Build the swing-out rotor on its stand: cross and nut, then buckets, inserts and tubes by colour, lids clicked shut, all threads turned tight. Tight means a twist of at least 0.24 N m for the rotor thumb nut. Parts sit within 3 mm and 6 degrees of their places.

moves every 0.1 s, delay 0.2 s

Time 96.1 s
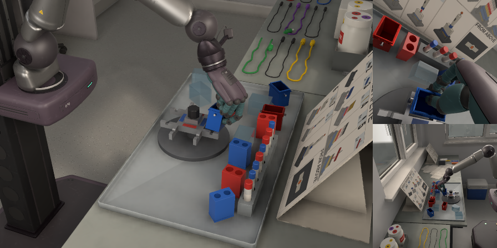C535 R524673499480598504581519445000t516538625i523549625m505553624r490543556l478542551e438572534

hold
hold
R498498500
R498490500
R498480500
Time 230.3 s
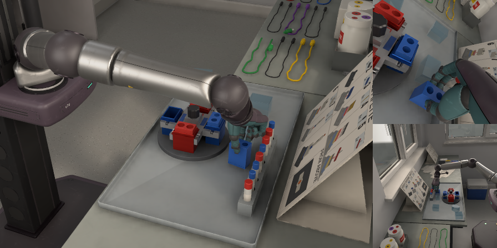C535 R532678480500600500550500586023t515529624i524567625m506567625r490540561l479539556e438617480

R499486501500504500500t503530488i498483495m499485494r500500497l500500498e496496499
R499475501500509499500
R498466501500515499500r499501498l500500498
R496461502500521500500
R493459505500524500500
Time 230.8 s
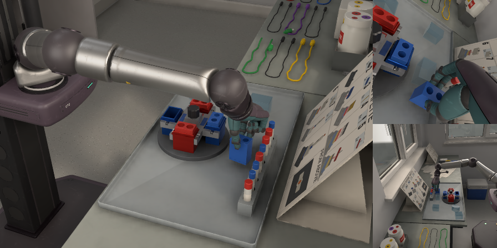C535 R532672480500600500557500582023t515529624i524567625m506567625r491540558l479540553e435613480

R488460508500525500500r500501499l500501499
R483464512500525500500
R477470516500525500500
R473477520500525500500t502530488r500501499l500501499
R469483523500525500500
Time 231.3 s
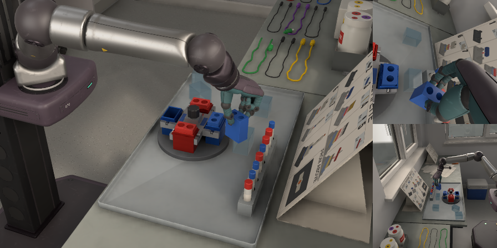C535 R528657483500600500582500557023t515529624i524567625m506567625r490541557l479541552e422596485

R467488524501525500500
R466491525501525500500r499502499
R466493525500525500500
R466493525500525500500
R466493525500525500500
